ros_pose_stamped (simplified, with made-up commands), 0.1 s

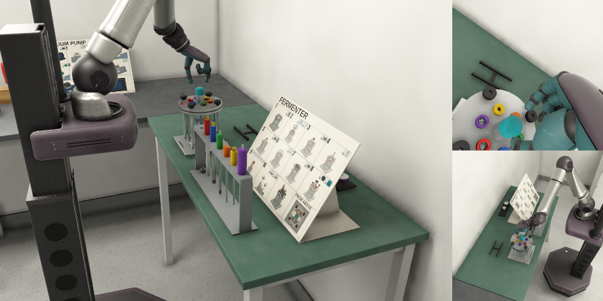R 417 331 262, 1 1 -100, 100 0 1, 25, tips 15 19 124, 15 75 125, 6 43 72, -10 40 62, -22 39 56. Base. Camera 75 -1169 711, 26 86 -43, 96 -28 0
pose: {position: {x: 0.4166, y: 0.3315, z: 0.2624}, orientation: {x: 0.706, y: 0.708, z: 0.007, w: 0.002}}
gripper: {position: 0.0255}
thumb: {thumb_x: 0.0149, thumb_y: 0.0185, thumb_z: 0.1241}
index: {index_x: 0.0149, index_y: 0.0746, index_z: 0.1251}
middle: {middle_x: 0.0063, middle_y: 0.0434, middle_z: 0.0724}
ring: {ring_x: -0.0100, ring_y: 0.0400, ring_z: 0.0620}
little: {little_x: -0.0216, little_y: 0.0388, little_z: 0.0557}
base: {forward: 0.0000, left: 0.0000, turn_left: 0.000}

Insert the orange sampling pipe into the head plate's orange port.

pose: {position: {x: 0.4162, y: 0.3320, z: 0.2650}, orientation: {x: 0.706, y: 0.709, z: 0.006, w: 0.002}}
gripper: {position: 0.0247}
thumb: {thumb_x: 0.0148, thumb_y: 0.0187, thumb_z: 0.1241}
index: {index_x: 0.0149, index_y: 0.0748, index_z: 0.1251}
middle: {middle_x: 0.0063, middle_y: 0.0435, middle_z: 0.0738}
ring: {ring_x: -0.0101, ring_y: 0.0400, ring_z: 0.0635}
little: {little_x: -0.0211, little_y: 0.0388, little_z: 0.0577}
